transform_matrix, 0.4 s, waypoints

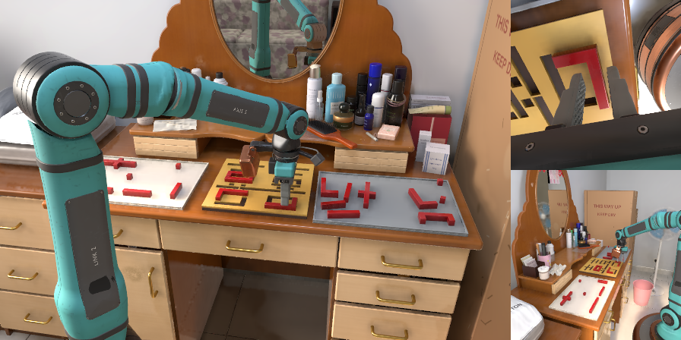R 472 -353 54, 0 0 -100, -100 5 0, 26. Camera -554 -416 696, 87 12 -48, 13 -99 -2
matrix: -0.047 -0.999 -0.002 0.472 -0.999 0.047 0.004 -0.353 -0.004 0.003 -1.000 0.054; gripper: 0.026

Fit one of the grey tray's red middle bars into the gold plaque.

matrix: 0.106 -0.994 0.000 0.465 -0.994 -0.106 -0.002 -0.491 0.002 0.000 -1.000 0.057
